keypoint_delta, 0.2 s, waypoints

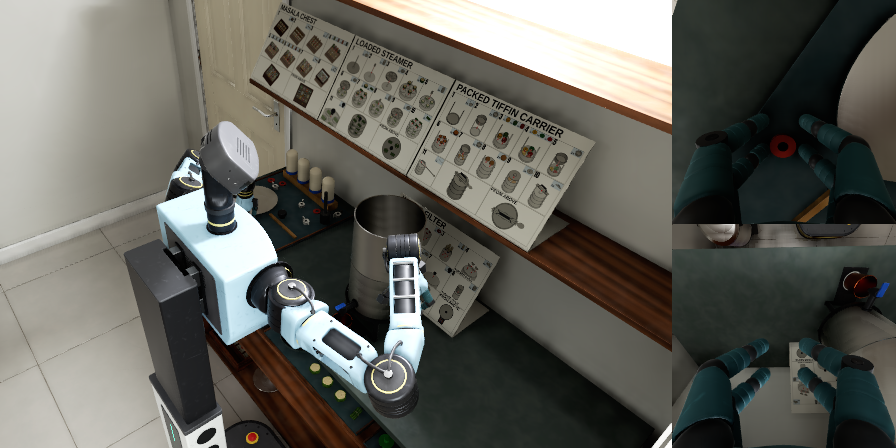R 229 959 904, 22 96 18, -63 0 77, 30, tips 18 -23 131, 19 23 131, -19 23 131, -19 -24 131. L -291 1290 1619, -4 100 1, 27 0 96, 30, tips 18 23 131, 19 -23 131, -19 -24 131, -19 25 131. Base. Camera 1317, 3 62 78, 100 -5 0

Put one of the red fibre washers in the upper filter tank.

R500500500497500504503500497t500499500i500500500m500501500r500500500 L500500500498500491502500508t500495500i500505500m500505500r500497500 B500500500
